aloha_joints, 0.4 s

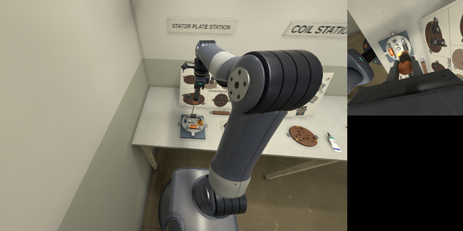R joints -10 26 74 0 80 -77, 510 83 1098, -1 1 -100, 100 -5 -1, 31. Torso joints 513. Base. Head 6 53. Camera 15 161 1531, 60 6 -80, 10 -100 0
[-0.177, 0.451, 1.292, 0.008, 1.403, -1.349, 0.28, 0.513, 0.000, 0.000, 0.000, 0.098, 0.918]

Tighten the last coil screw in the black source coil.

[-0.210, 0.462, 1.280, 0.007, 1.405, -2.170, 0.00, 0.513, 0.000, 0.000, 0.000, 0.097, 0.918]
